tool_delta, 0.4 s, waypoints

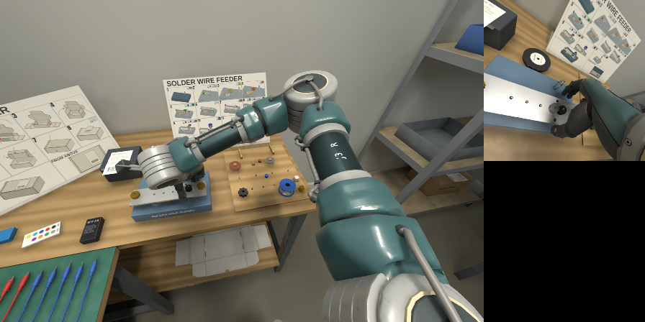R -168 466 365, 0 100 0, 8 0 100, 70, tips 15 4 125, 24 89 126, 6 90 125, -10 41 65, -22 40 58. Base. Head -31 44. Camera 552, 0 70 72, 100 0 0

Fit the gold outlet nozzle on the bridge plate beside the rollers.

R496501481500500501499t500500500i500499500m500498500r500500501l500499501 B500500500 E500500
